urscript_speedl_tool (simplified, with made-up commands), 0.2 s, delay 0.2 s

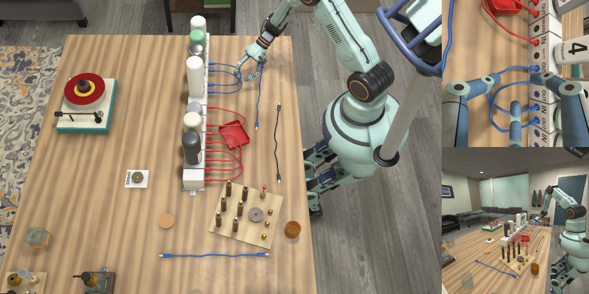R 81 1355 1154, -56 71 -43, -81 -36 46, 52, tips 0 -34 147, 30 17 147, -29 17 147. Base. Camera 1469, 0 87 50, 100 0 0

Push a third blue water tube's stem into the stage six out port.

speedl(in_tool([0.000, 0.000, 0.000, 0.00, 0.00, 0.00]), a=5)
rq_move(162)
set_thumb([0.000, 0.000, 0.000])
set_index([0.000, 0.000, 0.000])
set_middle([0.000, 0.000, 0.000])
set_base([0.047, 0.137, 0.01])
